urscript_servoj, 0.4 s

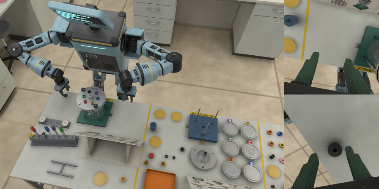R joints 94 62 -125 138 52 -66 10, 244 -264 50, -1 0 -100, 97 -26 -1, 48. L joints 127 61 -102 121 -78 90 -121, 389 283 314, 1 0 -100, 0 -100 0, 45. Torso joints 487. Base. Camera 1203 547 1539, -58 -12 -81, -21 98 0
servoj([1.6460, 1.0863, -2.1774, 2.4012, 0.9083, -1.1521, 0.1763]) # right
rq_move(144) # right
servoj([2.2109, 1.0732, -1.7845, 2.1152, -1.3571, 1.5795, -2.1130]) # left
rq_move(151) # left
set_torso([0.487])
set_base([0.000, 0.000, 0.0000])

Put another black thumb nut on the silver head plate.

servoj([1.6438, 1.0845, -2.1799, 2.3950, 0.9072, -1.1502, 0.1672]) # right
set_base([0.000, 0.000, -0.0001])
